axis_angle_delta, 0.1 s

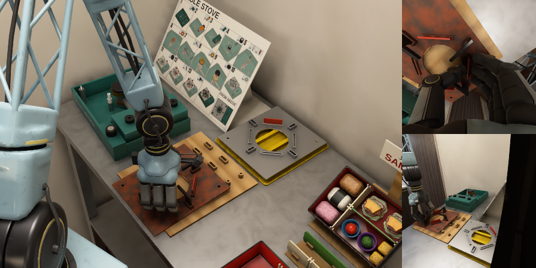R 468 43 46, 2 -4 -100, -89 -45 0, 12, tips 0 -18 176, 30 17 178, 0 16 178, -30 16 178. Camera -116 -457 969, 61 41 -68, 56 -83 1

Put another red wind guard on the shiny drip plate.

position: 0.0 0.0 0.0; rotation: 0.55 -0.66 -0.50 0.1; gripper: 0.7; thumb: 0.0 0.4 0.0; index: 0.0 -0.4 0.0; middle: 0.0 -0.3 0.0; ring: 0.0 -0.3 0.0
